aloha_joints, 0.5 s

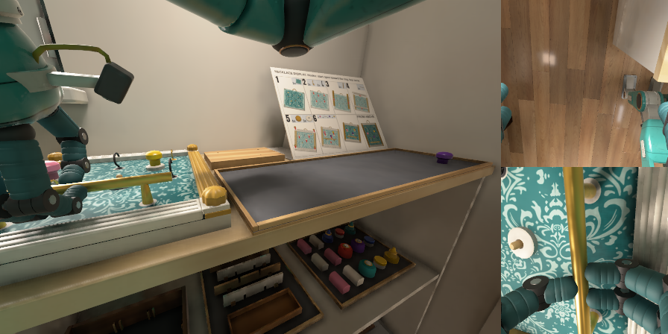R joints 118 26 -74 115 -108 98 113, 399 77 839, 33 1 -94, -94 0 -33, 5, tips 0 -13 127, 12 8 128, -12 8 128. L joints 97 124 -53 131 -65 94 -52, 329 395 955, -2 8 -100, 2 -100 -8, 126, tips 0 75 145, 12 -74 147, -12 -74 147. Torso joints 355. Base. Head -23 17. Camera 176 -37 922, 88 -37 -29, -39 -92 0
[1.701, 2.160, -0.923, 2.284, -1.130, 1.633, -0.908, 1.00, 0.000, 0.075, 0.145, 0.012, -0.074, 0.147, -0.012, -0.074, 0.147, 2.052, 0.451, -1.290, 1.999, -1.881, 1.717, 1.965, 0.04, 0.000, -0.013, 0.127, 0.012, 0.008, 0.128, -0.012, 0.008, 0.128, 0.355, 0.000, 0.000, 0.000, -0.399, 0.299]

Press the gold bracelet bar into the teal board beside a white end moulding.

[1.702, 2.162, -0.921, 2.284, -1.128, 1.635, -0.908, 1.00, 0.000, 0.075, 0.146, 0.012, -0.074, 0.147, -0.012, -0.074, 0.147, 2.064, 0.451, -1.277, 1.994, -1.855, 1.728, 1.959, 0.00, 0.000, 0.004, 0.117, 0.012, -0.005, 0.121, -0.012, -0.005, 0.121, 0.355, 0.000, 0.000, 0.000, -0.396, 0.300]
